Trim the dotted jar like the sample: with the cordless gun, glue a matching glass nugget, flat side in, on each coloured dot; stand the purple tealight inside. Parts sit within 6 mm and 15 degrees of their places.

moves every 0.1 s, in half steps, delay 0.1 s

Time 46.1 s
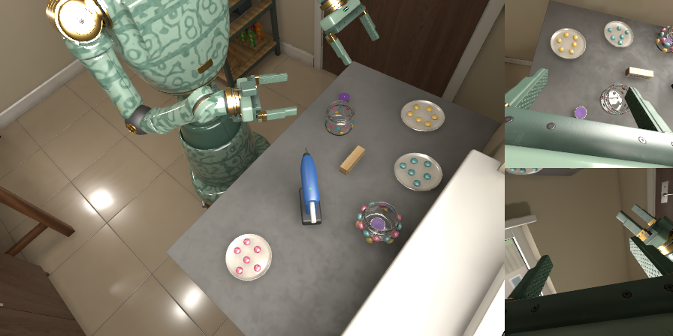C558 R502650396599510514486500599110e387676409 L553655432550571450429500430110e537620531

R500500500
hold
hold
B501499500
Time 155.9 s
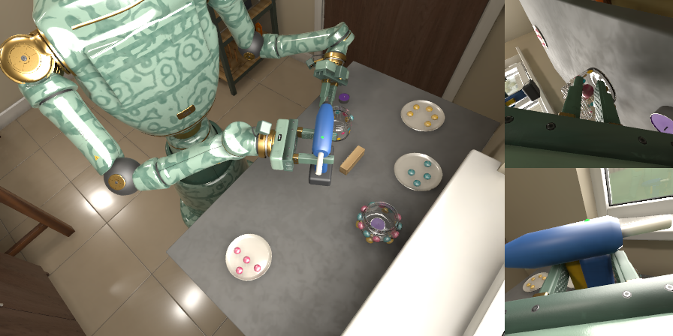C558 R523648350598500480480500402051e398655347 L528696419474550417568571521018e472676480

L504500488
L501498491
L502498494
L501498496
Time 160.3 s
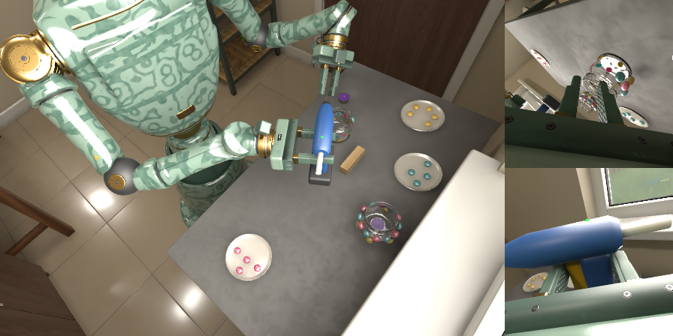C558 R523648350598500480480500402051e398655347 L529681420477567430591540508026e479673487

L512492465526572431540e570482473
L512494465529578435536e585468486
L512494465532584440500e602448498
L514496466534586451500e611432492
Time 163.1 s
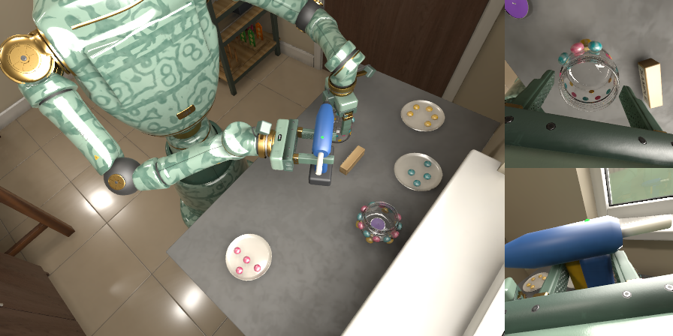C558 R523648350598500480480500402051e398654347 L535691403500600500524500403078e520651472

hold
hold
L499500502500500500495
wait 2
L497496500
L497492500
L500486500
L500482500
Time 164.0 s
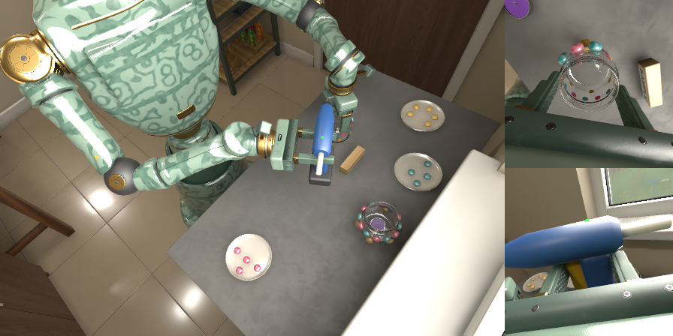C558 R523648350598500480480500402051e398654347 L535690403500600500524500403077e521650472

L500482500
L500486500
L499490502
hold
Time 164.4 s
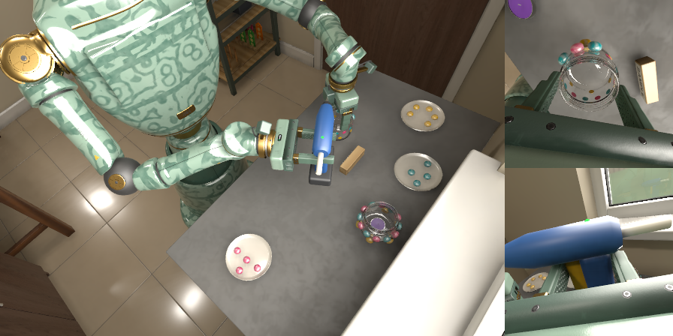C558 R523648350598500480480500402051e398654347 L535687403500600500524500403077e522648472

hold
hold
B496500500
B484500500
B468500500
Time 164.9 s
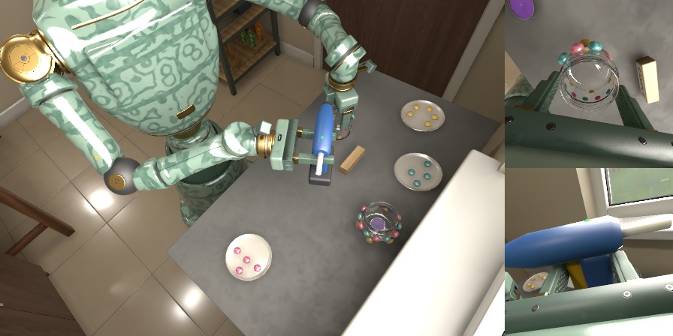C558 R523648350598500480480500402051e398654347 L535687404499600500524501403077e522648473

B454500500
B449500500
B452500500
B463500500
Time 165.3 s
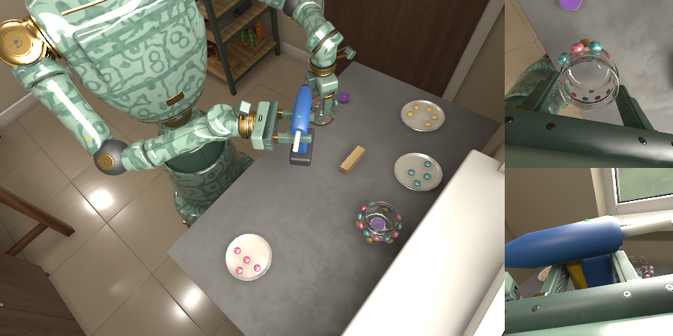C558 R511647367598499481481500402051e388654361 L523687420500600500524500403077e512648487

B479500500
hold
hold
hold
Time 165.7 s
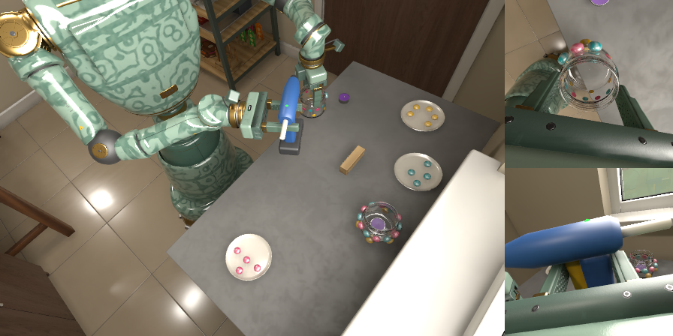C558 R507648373598500480480500402051e382654370 L519687426500600500524500403077e506648496

hold
hold
hold
hold
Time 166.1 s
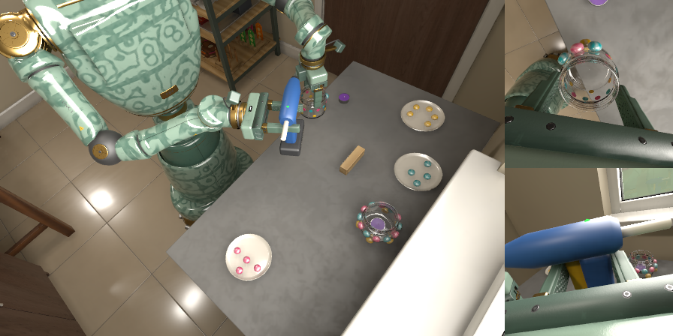C558 R507648373598500481481500402051e382654369 L519687426500600500524500403077e506648495

hold
hold
L499498502500490500500
L500498503500478500500
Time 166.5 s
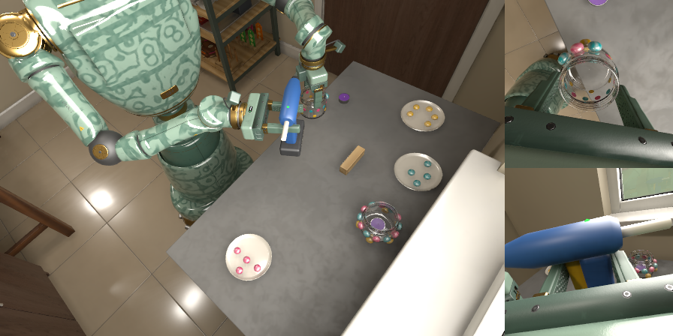C558 R507648373598500481481500402051e382654369 L519687426500600500525500403077e506648495

L502498504500460500500
L501496506500442500500
L503496507500430500500e506490509
L503498507500424500500
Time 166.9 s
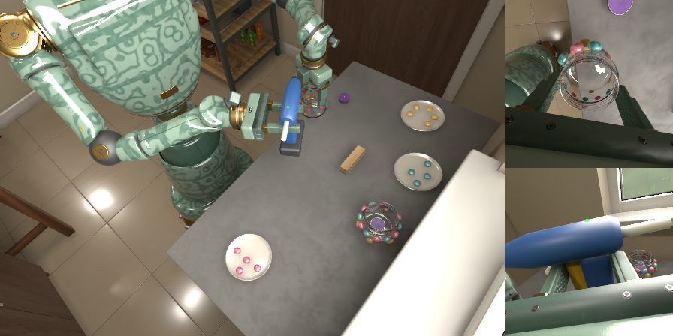C558 R507648373598500481481500402051e382654369 L519687427500600500556500417077e507646497

L504498508500420500500
L504498508500418500500e508486510
L503498509500418500500e504490508
L503498509502420501500
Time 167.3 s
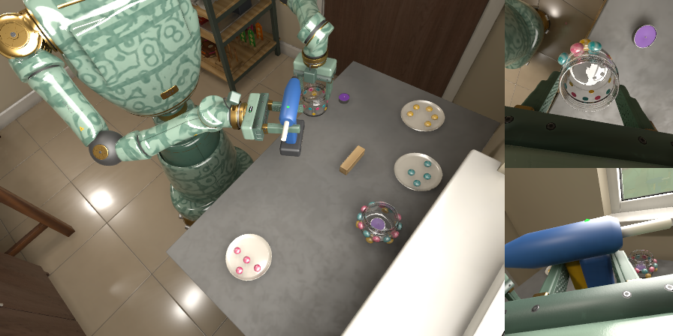C558 R507648373598500481481500402051e382655369 L520687428499600499593500463077e509644499

L504496508500420500500
L503498507500418500500
L503498507500418500500e504490508
L503498509502420501500
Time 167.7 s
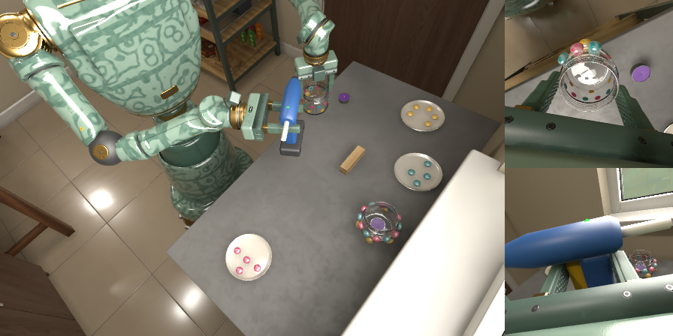C558 R507648372598500480480500402051e382654369 L521687430500600499597500523077e510640501

L503498509502420501500
L504498508500422500500
L503502507500434500500
L501506506500450500500e498502503
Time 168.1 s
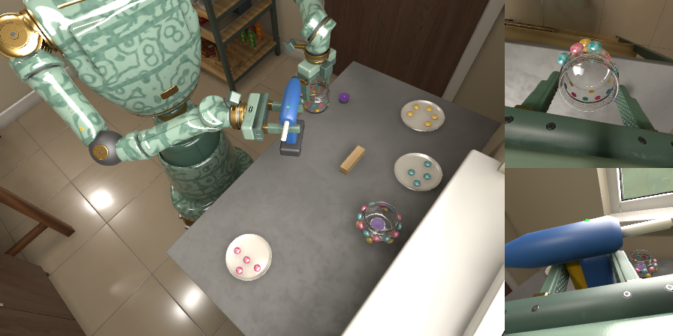C558 R507648373598500481481500402051e382655369 L522687431500600499569501572077e511638503

L500510503500468500500
L499512502500484500500
L499508502
L497504500
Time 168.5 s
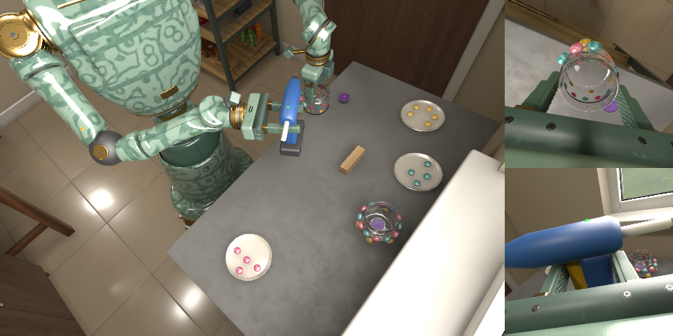C558 R507648372598500480480500402051e382655369 L523690432500600499553501585077e511638503

L498502499
hold
hold
L499500502500500500528
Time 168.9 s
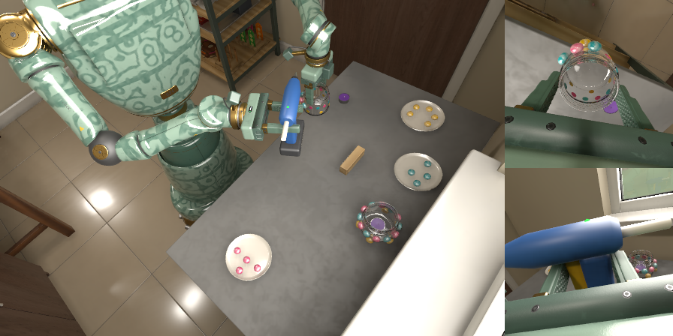C558 R507648373598500480480500402051e382654369 L523691432500600499553501585077e510639503

hold
hold
hold
L500496500
L500490500
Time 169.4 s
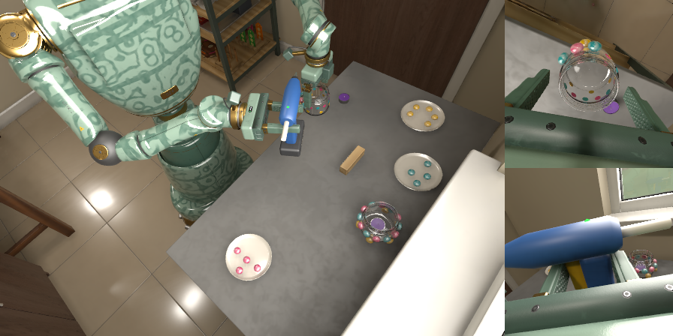C558 R507648373598500480480500402051e382655369 L522691432500600499553501585105e510639503

L499478502
L497462500
L497448498498502499500
L490446490492508501500
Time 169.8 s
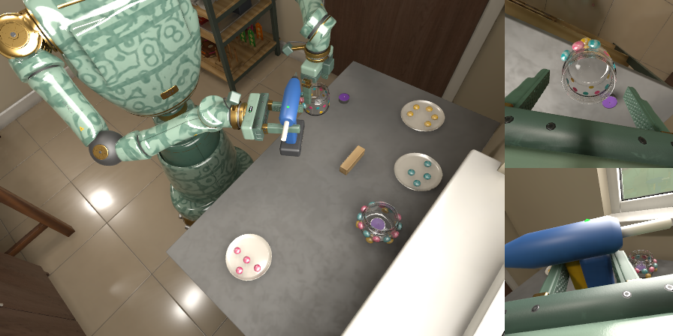C558 R507648373598500480480500402051e382655369 L522685432500600499553501585105e512637503

L481454482483516503500
L469468471473524503500
L460480463464532502500e481522523
L461488458458538497500e472536527
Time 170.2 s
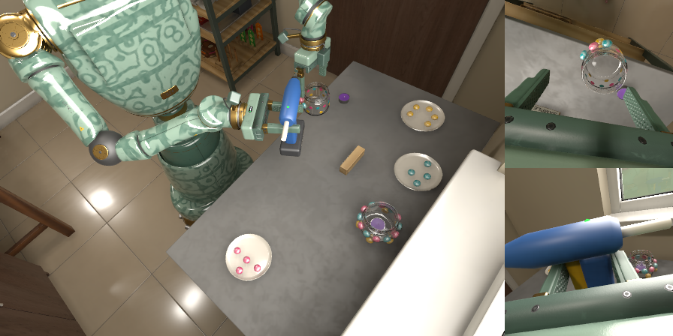C558 R507648373598500481481500402051e382655369 L518677427497599485564513575105e513633506

L464492460455538491500e464540531
L472492466455536484500e459540537
L478490472456534476500e451544539
L485490480458532469500e441550539
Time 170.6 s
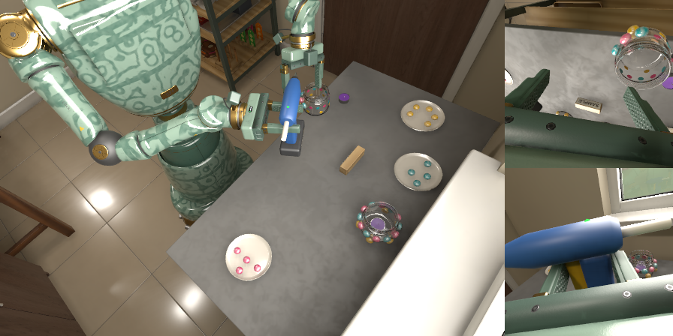C558 R507648373598500481481500402051e382654369 L511675419497589455584527548105e506641512

L491492489459530461500e429552543
L497498500463528455500e414554547
L500506510468524448500
L505518518471522441500
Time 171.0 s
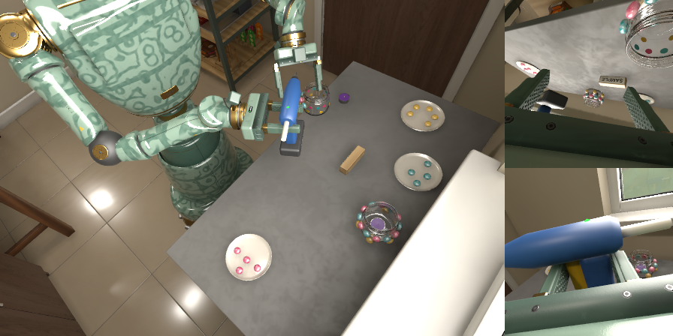C558 R507648372598500481481500402051e382654369 L509674417508572431597510521105e491652522

L507528529474518436500
L509532540479516432500
L506532551484514428500
L504532561489510424500
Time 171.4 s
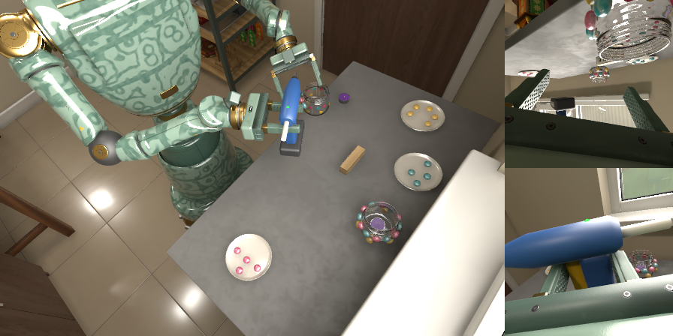C558 R507648373598500481481500402051e382654369 L511680424527551418594467510105e468658533

L500532570493508419500
L494532579498506416500
L489530585502504413500
L484528579506502419500
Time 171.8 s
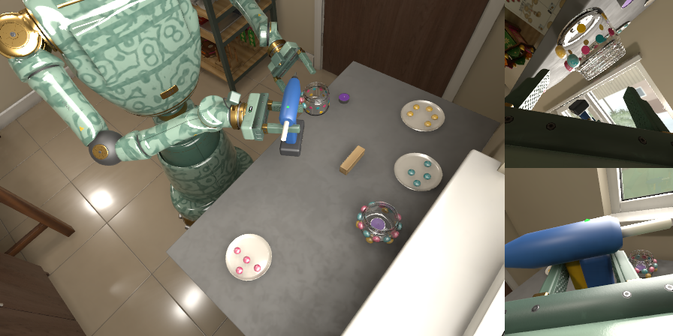C558 R507648373598500481481500402051e382654369 L511687439545526414559420507105e452650545

L483526566507500427500
L494524537506500443500
L506522509505498457500
L516520487505498472500
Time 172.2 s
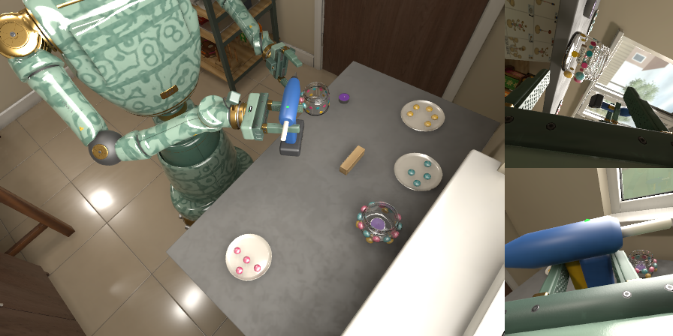C558 R507648373598500481481500402051e382654369 L509693451552506415515401502105e441650546

L519516479504498481500
L515510481502500487500
L511506488501500491500
L505502493e509504497
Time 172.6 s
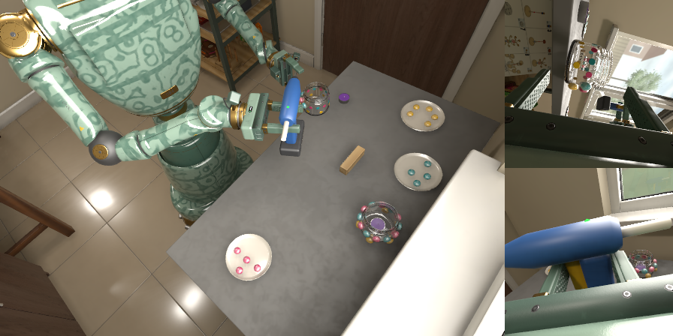C558 R507648373598500480480500402051e382654369 L513696447553500415500400500105e441657539

L501500498
hold
hold
L502498494500500500489
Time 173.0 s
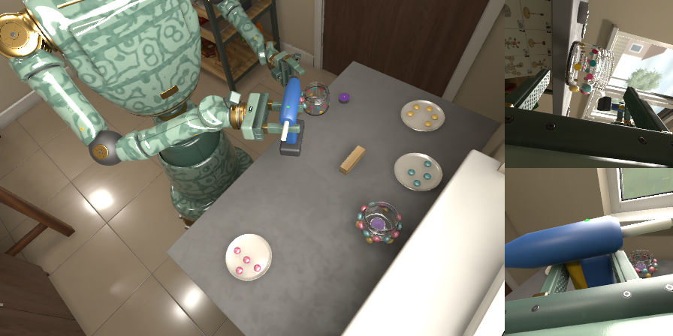C558 R507648373598500481481500402051e382654369 L513696447553499415499400500105e443657539

L506500487
L511500481500502503500
L514500476
L514498473
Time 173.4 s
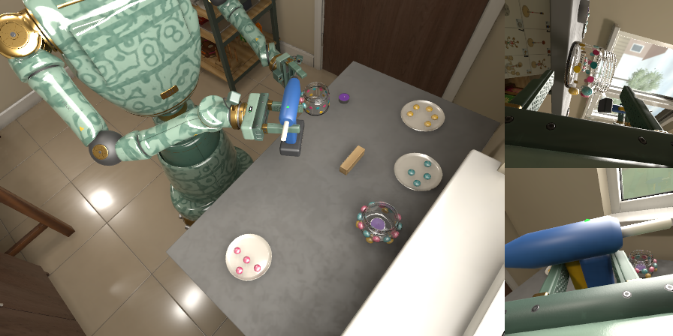C558 R507648373598500480480500402051e382654369 L515696444553500415500400500094e444658538

L513498478
L511498481
L508498486
L505500489
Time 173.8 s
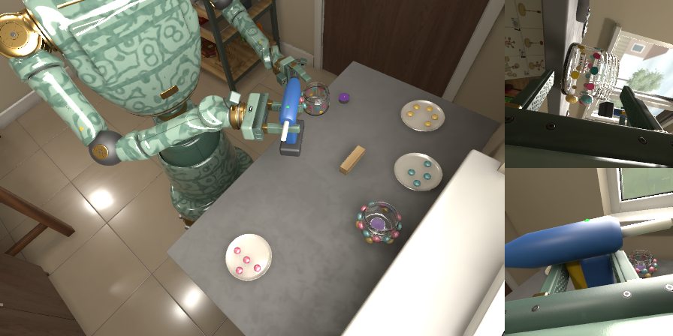C558 R507648373598500480480500402051e382654369 L518696439553500415501400500094e447661535

L503500495
L501498498
hold
hold
L500498500500500500487
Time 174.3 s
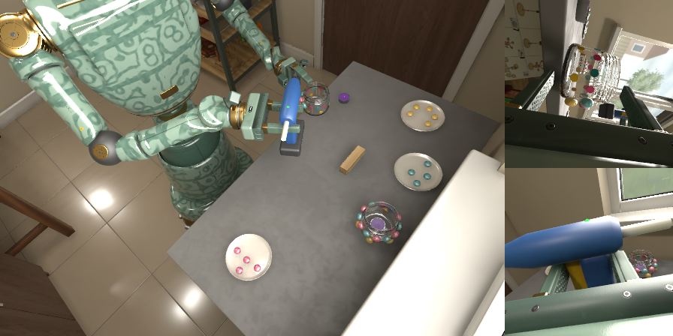C558 R507648373598500480480500402051e382654369 L518696438553500415501400500094e448662534

hold
hold
L497500500
L497500500500500500487
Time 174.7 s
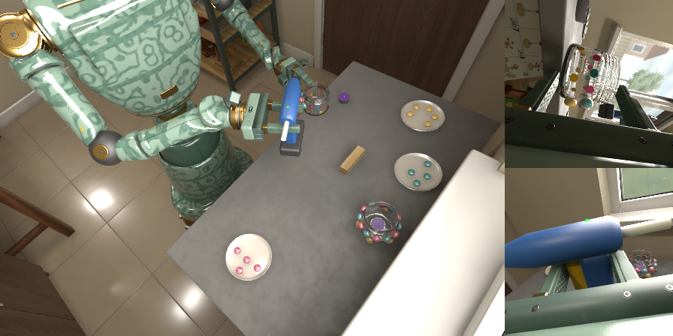C558 R507648373598500480480500402051e382654369 L518696438553501415501400500081e448662534

hold
hold
hold
L500500500500502500492
hold
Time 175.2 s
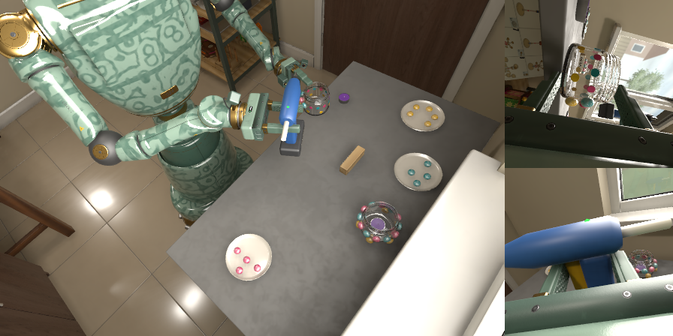C558 R507648373598500480480500402051e382654369 L518696438553500415500400500076e448662534

L500498500500500500500
hold
hold
hold
R502498501 L499494502
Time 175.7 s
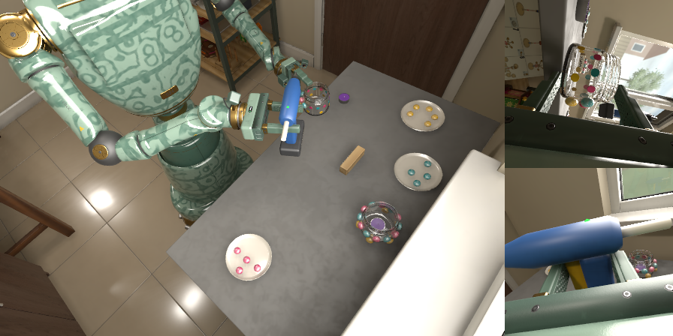C558 R507648373598500480480500402051e382654369 L518696438552500415500400500076e448662534

R506500499 L500490500
R511500495 L500480500
R517502493 L500472500
R524504490 L502460497497506498500
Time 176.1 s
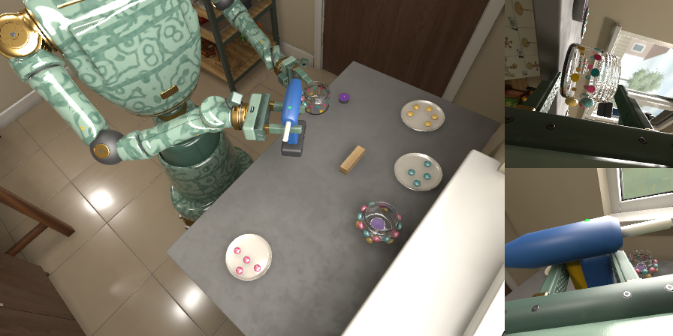C558 R508648372598500480480500402051e383654370 L518694438552501415501400500076e448661534

R531508487 L506450492491512496500
R535508485 L511440488486518492500
R536508486 L513432485484522491500
R535508485 L515426481484528491500
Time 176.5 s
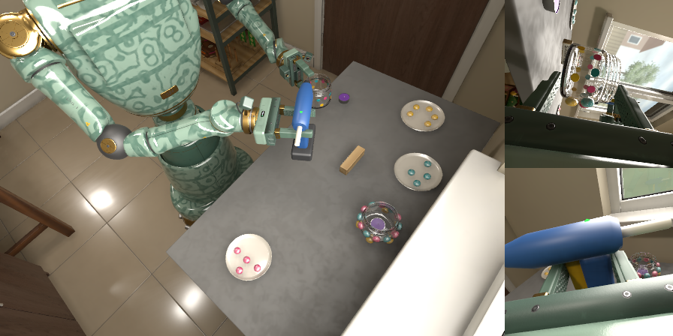C558 R515650369598499481481500402051e389652373 L520685436545495411498400505076e454658538

R532506486 L515426479484532491500
R527506489 L516428477487536491500
R520504492 L518430478490540493500e609440493
R513504495 L519432477494544491500e615428482
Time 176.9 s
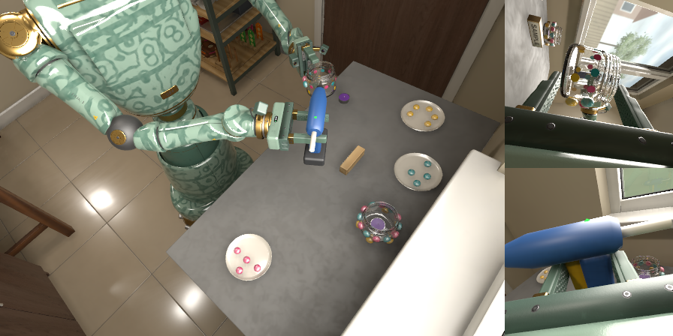C558 R522652366598499481481500402051e396650378 L523669432523483404495401516076e473649539

R508502496 L518436474499546492500
L521438473507548493500
L521442473516548491500
L521444473525542493500
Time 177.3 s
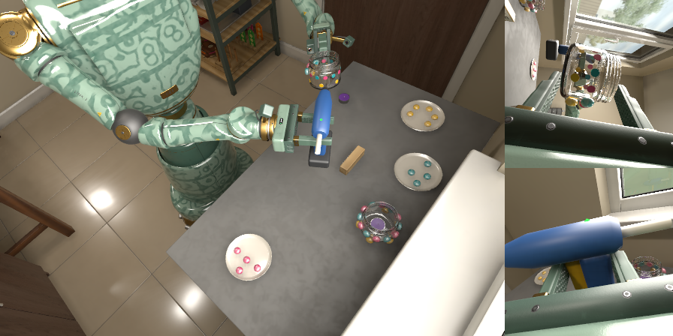C558 R524653365598500481481500402051e398649381 L527656426488483402496402518076e497633533

L522444476532536493500
R499496502 L522448479536528494500
L523456482535518495500
L519466487527510497500
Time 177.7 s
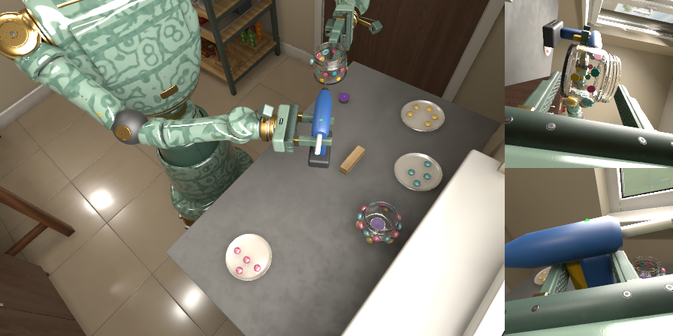C558 R524653365598500480480500402051e398649381 L532645421461506408493400496076e510617524

L513476492518506498500
L506488495508502499500
L500494497
hold
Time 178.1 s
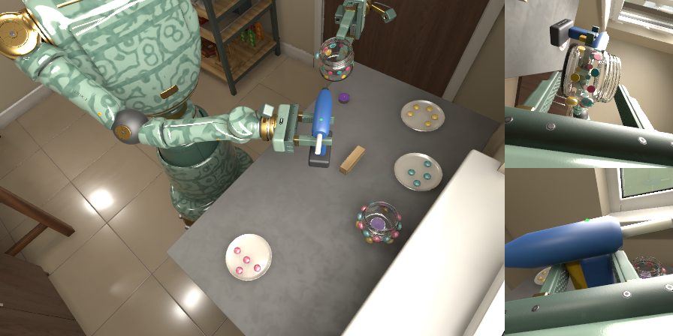C558 R524653365598500480480500402051e398649381 L535640419457521412490402481076e512615521

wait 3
L497496500
hold
L497496500
hold
hold
L496498495
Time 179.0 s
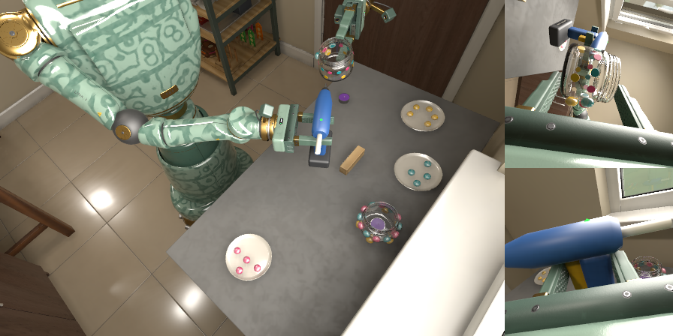C558 R524653365598500480480500402051e398649381 L535640419457521412490402482076e512614521

L494500488
L490500483
L488502479
L489502480
